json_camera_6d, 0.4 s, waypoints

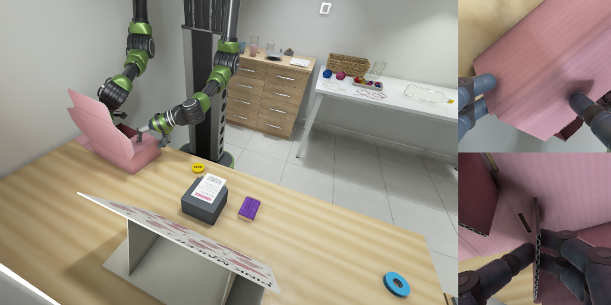R -540 -56 886, -32 87 39, 71 49 -51, 0, tips 0 -6 143, 12 9 147, -12 6 145. L -324 -46 851, -62 53 58, -75 -19 -64, 66, tips 0 40 145, 12 -42 147, -12 -44 147. Base. Camera 619, 7 -76 -64
{"right": {"position": [-0.540, -0.056, 0.886], "rotation": [0.632, -0.109, 0.767, 0.706, 0.490, -0.512], "gripper": 0.000, "thumb": [0.000, -0.006, 0.143], "index": [0.012, 0.009, 0.147], "middle": [-0.012, 0.006, 0.145]}, "left": {"position": [-0.324, -0.046, 0.851], "rotation": [0.228, 0.830, -0.510, -0.748, -0.186, -0.637], "gripper": 0.066, "thumb": [0.000, 0.040, 0.145], "index": [0.012, -0.042, 0.147], "middle": [-0.012, -0.044, 0.147]}, "base": [0.000, 0.000, 0.000]}

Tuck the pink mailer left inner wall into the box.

{"right": {"position": [-0.540, -0.049, 0.896], "rotation": [0.636, -0.134, 0.760, 0.708, 0.492, -0.507], "gripper": 0.000, "thumb": [0.000, 0.019, 0.127], "index": [0.012, -0.016, 0.133], "middle": [-0.012, -0.015, 0.135]}, "left": {"position": [-0.329, -0.039, 0.859], "rotation": [0.253, 0.789, -0.561, -0.864, -0.076, -0.497], "gripper": 0.043, "thumb": [0.000, 0.032, 0.144], "index": [0.012, -0.035, 0.146], "middle": [-0.012, -0.033, 0.146]}, "base": [0.000, 0.000, 0.000]}
